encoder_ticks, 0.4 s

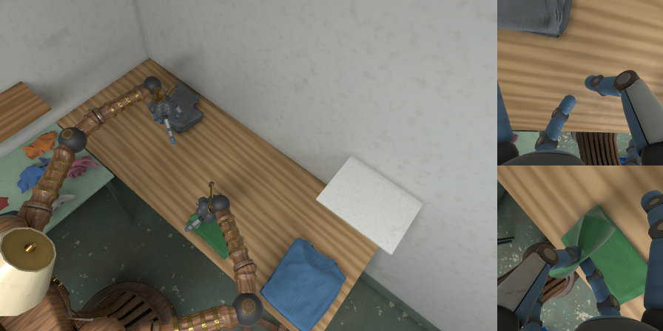R joints 40 89 -95 102 -80 66 -32, 686 -49 974, 0 38 -92, 1 -92 -38, 3, tips 0 -11 180, 116 0 177, 0 12 179, -116 0 177. L joints 36 94 -89 46 -85 86 -26, 918 418 1052, 12 -8 -99, 80 -58 14, 28, tips 0 24 179, 146 0 157, 0 -23 178, -146 0 158. Torso joints 302. Base. Camera 303 -539 2520, 41 28 -87, 65 -76 6
2508,3063,973,3207,1133,2799,1684,3,0,-11,180,116,0,177,0,12,179,-116,0,177,2460,3114,1041,2574,1079,3024,1756,28,0,24,179,146,0,157,0,-23,178,-146,0,158,302,0,0,2048

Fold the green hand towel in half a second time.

2603,2987,982,3209,1166,2766,1564,0,0,21,156,116,0,177,0,-31,143,-116,0,177,2460,3113,1041,2574,1079,3024,1756,28,0,24,178,147,0,157,0,-24,178,-146,0,158,302,0,0,2048
